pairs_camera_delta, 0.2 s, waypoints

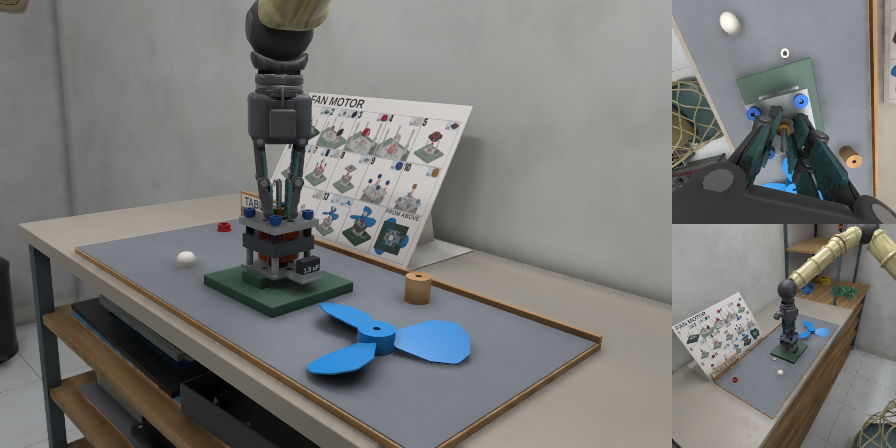R -79 -31 840, -3 97 25, 98 -3 20, 19. Camera 326, 3 -97 -26

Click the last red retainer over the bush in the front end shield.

position x=-2 y=-49 z=-4 rotation rx=-0.2 ry=-0.2 rz=+0.4
